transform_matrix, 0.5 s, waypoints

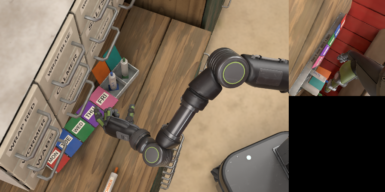R 586 -337 116, -28 -91 -31, 96 -29 -1, 83, tips 16 -2 114, 26 100 110, 7 102 114, -12 46 64, -26 43 58. Camera 692 131 1482, -14 -33 -93, -92 40 0
matrix: 0.085 0.957 -0.276 0.586 0.303 -0.289 -0.908 -0.337 -0.949 -0.006 -0.315 0.116; gripper: 0.083; thumb: 0.016 -0.002 0.114; index: 0.026 0.100 0.110; middle: 0.007 0.102 0.114; ring: -0.012 0.046 0.064; little: -0.026 0.043 0.058

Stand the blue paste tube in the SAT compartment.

done
